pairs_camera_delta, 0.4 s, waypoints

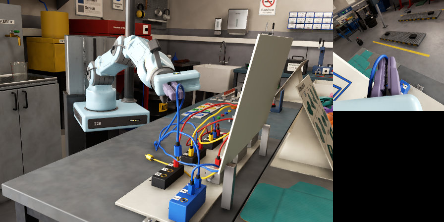R 18 -35 630, 24 39 -89, -97 16 -19, 4. Camera 393, 4 -97 -24

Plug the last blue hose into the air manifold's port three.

position x=+0 y=+4 z=+0 rotation rx=+0.4 ry=+0.3 rz=+0.0 grip=-3
